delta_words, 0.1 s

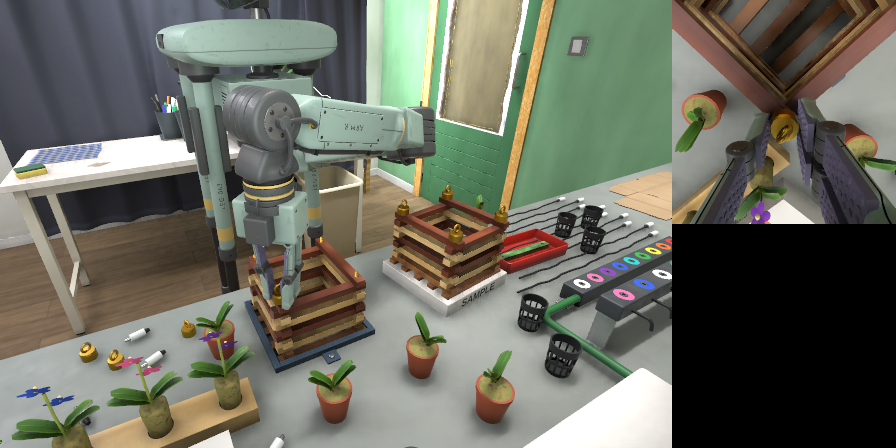R -87 333 441, 0 100 0, 96 0 -28, 22. Base. Camera 471, -1 46 89, 100 1 0

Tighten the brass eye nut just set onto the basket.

R right 0 cw 13 open 10
